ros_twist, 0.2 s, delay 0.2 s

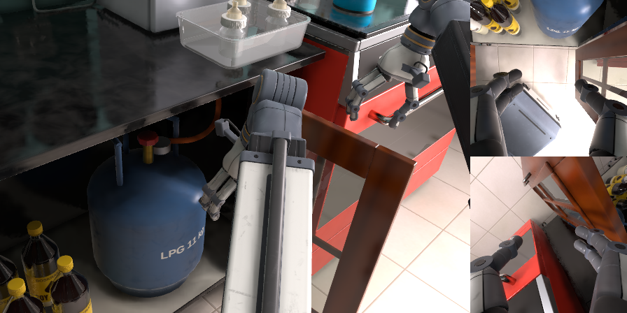R 664 -84 739, -2 24 -97, -14 96 24, 77, tips 0 -48 146, 12 47 147, -12 47 147. L 511 186 633, 19 19 -96, 70 -72 -1, 77, tips 0 48 145, 12 -46 146, -12 -46 146. Camera -130 227 1174, 82 -5 -58, 1 -100 10

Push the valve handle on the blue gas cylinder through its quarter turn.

right_twist: {linear: {x: 0.000, y: 0.005, z: -0.035}, angular: {x: 0.00, y: 0.00, z: 0.00}}
right_gripper: {position: 0.077}
right_thumb: {thumb_x: 0.000, thumb_y: 0.000, thumb_z: 0.000}
right_index: {index_x: 0.000, index_y: 0.000, index_z: 0.000}
right_middle: {middle_x: 0.000, middle_y: 0.000, middle_z: 0.000}
left_twist: {linear: {x: 0.004, y: 0.001, z: -0.042}, angular: {x: 0.00, y: 0.00, z: 0.00}}
left_gripper: {position: 0.078}
left_thumb: {thumb_x: 0.000, thumb_y: 0.000, thumb_z: 0.000}
left_index: {index_x: 0.000, index_y: 0.000, index_z: 0.000}
left_middle: {middle_x: 0.000, middle_y: 0.000, middle_z: 0.000}
